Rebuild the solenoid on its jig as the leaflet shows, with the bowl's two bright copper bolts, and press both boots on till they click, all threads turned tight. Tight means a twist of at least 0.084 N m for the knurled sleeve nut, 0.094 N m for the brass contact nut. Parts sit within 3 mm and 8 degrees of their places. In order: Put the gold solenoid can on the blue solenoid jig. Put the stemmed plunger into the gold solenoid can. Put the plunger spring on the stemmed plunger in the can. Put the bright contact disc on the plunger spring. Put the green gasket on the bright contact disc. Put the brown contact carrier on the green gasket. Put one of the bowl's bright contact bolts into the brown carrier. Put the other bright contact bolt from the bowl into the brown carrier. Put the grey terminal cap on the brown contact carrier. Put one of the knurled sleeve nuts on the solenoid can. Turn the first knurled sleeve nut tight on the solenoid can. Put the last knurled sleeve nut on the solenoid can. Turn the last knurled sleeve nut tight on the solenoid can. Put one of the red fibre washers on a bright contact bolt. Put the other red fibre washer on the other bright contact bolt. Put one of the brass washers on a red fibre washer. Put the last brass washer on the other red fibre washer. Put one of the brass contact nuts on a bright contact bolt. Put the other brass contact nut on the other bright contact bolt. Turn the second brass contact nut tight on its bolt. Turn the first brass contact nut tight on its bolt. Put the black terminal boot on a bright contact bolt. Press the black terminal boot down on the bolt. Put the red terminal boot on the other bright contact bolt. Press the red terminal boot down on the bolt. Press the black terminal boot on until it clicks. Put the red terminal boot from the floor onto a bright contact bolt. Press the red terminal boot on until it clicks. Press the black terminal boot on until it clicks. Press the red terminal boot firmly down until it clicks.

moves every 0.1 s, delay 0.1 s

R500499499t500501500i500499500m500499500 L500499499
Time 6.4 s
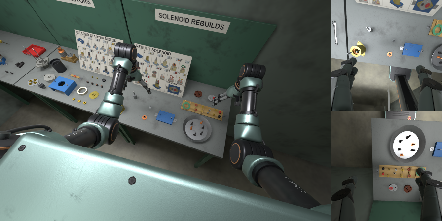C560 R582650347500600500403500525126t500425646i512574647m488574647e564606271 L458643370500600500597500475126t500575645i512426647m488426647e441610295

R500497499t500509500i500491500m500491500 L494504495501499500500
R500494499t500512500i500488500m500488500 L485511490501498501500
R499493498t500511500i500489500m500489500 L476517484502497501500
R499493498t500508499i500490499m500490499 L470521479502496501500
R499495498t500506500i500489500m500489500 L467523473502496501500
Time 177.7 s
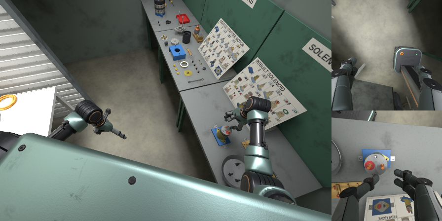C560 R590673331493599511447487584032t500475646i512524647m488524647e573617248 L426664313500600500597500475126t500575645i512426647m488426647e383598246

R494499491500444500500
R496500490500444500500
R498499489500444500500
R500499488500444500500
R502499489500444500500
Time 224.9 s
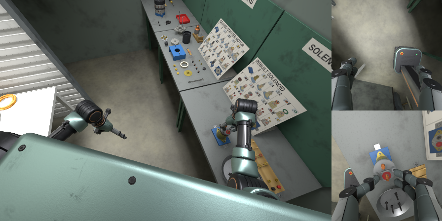C559 R588674323512599498597488481030t500476645i512523646m488523647e563619247 L426664313500600500597500475126t500575645i512426647m488426647e383598247

R496505489500558499500
R495505490499557500500
R494505491499555500500
R496501494499535499500t500494502
R499496496499514499500
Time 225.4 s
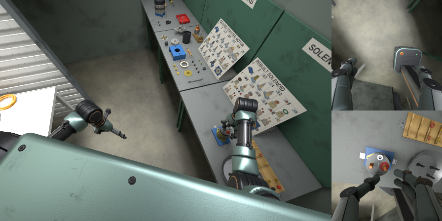C559 R585674319505599489543488411031t500475646i512523646m488523647e563619248 L426664313500600500597500475126t500575645i512426647m488426647e383598247

R500496498
Rt500499500
Rt500503499
Rt500504498
R501499499500497500500
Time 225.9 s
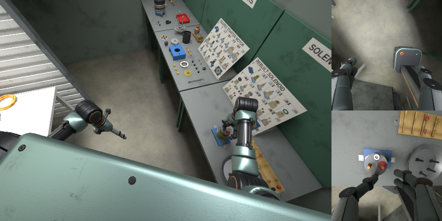C560 R585673318505599488540487409032t500474646i512523646m488523647e562619248 L426664313500600500597500475126t500575645i512426647m488426647e383597246

R504499501500479500500
R507499504500457500500
R507499506500447500500
R506499508501444500500
R504499509501443500500
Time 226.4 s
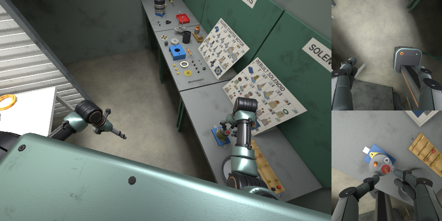C560 R588673321512599495591487462031t500475645i512523646m488523647e562619247 L426664313500600500597500475126t500575645i512426647m488426647e383598246

R502500508500445500500
R500500509500444500500
R498500509500444500500
R496499508500442500500
R494499507501440500500
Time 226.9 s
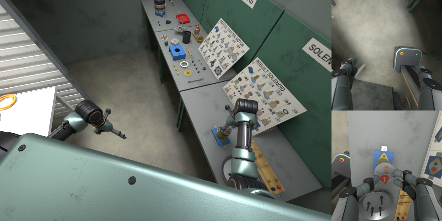C560 R587673326511599507584488553031t500475645i512523646m488523647e562620246 L426664313500600500597500475126t500575645i512426647m488426647e383598246

R492499505501442500500
R490499503500442500500
R489499501500441500500
R489500499500441500500
R490500496500442500500
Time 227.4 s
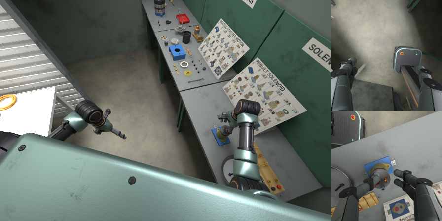C560 R581673329497599512480487597031t500475645i512523646m488523647e563620245 L426664313500600500597500475126t500575645i512426647m488426647e383598246

R491499494501441500500
R493499492501442500500
R494499491500443500500
R496499490500444500500
R498499489500445500500
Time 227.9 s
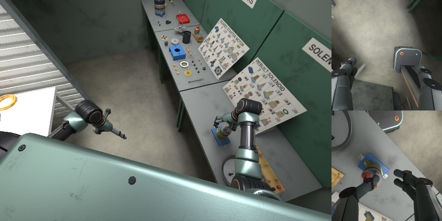C560 R577673325487599504405487528031t500475645i512523646m488523647e565619246 L426664313500600500597500475126t500575645i512426647m488426647e383598246

R500500488500444499500
R502500489500443499500
R503501491500452500500
R502505494500474501500
R501508499500502500500
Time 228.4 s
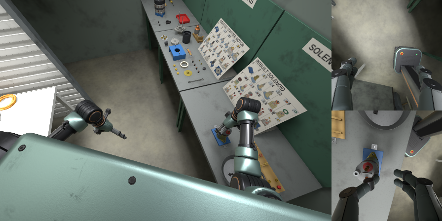C560 R578674320489599493417487446031t500475645i512523646m488523647e564619247 L426664313500600500597500475126t500575645i512426647m488426647e383598246

R499505504500530500500
R497504507500549500500t500498501
R498504508500556501500t500497502
R500504509500557502500
R503504509500556501500
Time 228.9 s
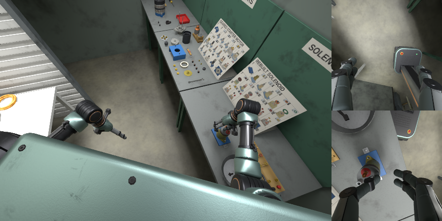C559 R577675325488599503404488524029t500477644i512523646m488523647e565619247 L426664313500600500597500475126t500575645i512426647m488426647e383598247

R505504508500556501500t500496502
R506504507501556501500t500495502
R508505506501556501500t500495502
R510505504501557501500t500495502
R511505502501558501500t500495502
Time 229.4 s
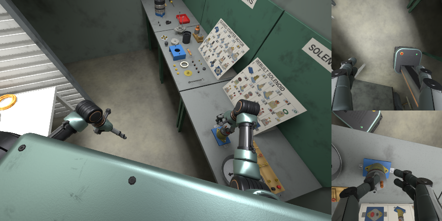C559 R581674330497599512473488595030t500477645i512523646m488523647e564620246 L427664313500600500597500475126t500575645i512426647m488426647e384598247

R512505499501557501500
R512505496501557501500t500495502
R510505494501556501500
R510506492501557500500t500495502
R508506490500556500500
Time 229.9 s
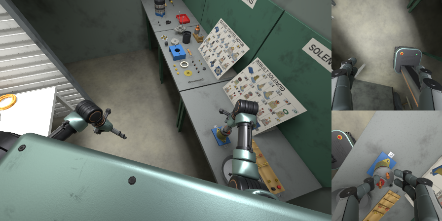C559 R587674328509599509570487570030t500476645i512523646m488523647e562620246 L426664313500600500597500475126t500575645i512426647m488426647e383598247

R506506489500556500500
R504506488500557500500t500494502
R502506488500557500500
R500506487500558499500
R498506488500558499500t500493502
